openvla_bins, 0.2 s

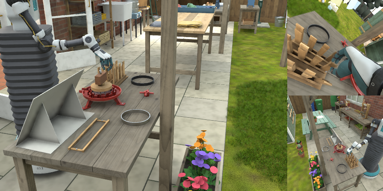R -253 -187 1983, 2 92 40, 96 10 -27, 20, tips 15 29 124, 24 64 125, 6 65 125, -10 40 66, -21 39 60. Base. Camera 1509, -1 -92 -40

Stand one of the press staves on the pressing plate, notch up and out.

128 128 128 128 128 128 30 128 130 128 128 126 128 128 126 128 128 128 128 128 128 128 128 128 128
